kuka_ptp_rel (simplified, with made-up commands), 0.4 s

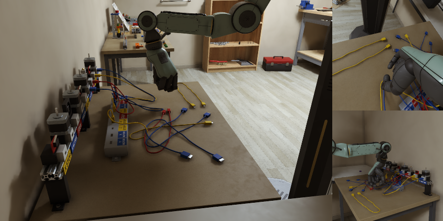R joints -42 20 74 7 -108 -128, 441 304 60, 38 -15 -91, -91 9 -40, 12, tips 22 35 129, 23 78 131, 8 53 89, -13 49 80. Torso joints 779. Base. Camera -262 1023 434, 62 -65 -43, -73 -69 -1

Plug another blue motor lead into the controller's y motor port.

PTP_REL {A1 -7.91, A2 8.59, A3 -18.47, A4 -1.10, A5 -3.06, A6 3.19}
GRIP(12.1)
